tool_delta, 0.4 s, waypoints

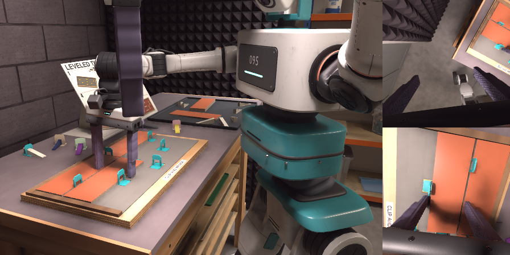R -197 337 713, -6 100 2, -93 -6 36, 86. L -85 84 410, 0 100 0, -24 0 97, 128. Base. Camera 1277, 0 31 95, 100 1 0

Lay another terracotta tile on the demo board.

R498501477500500500500 L500500500 B500500500
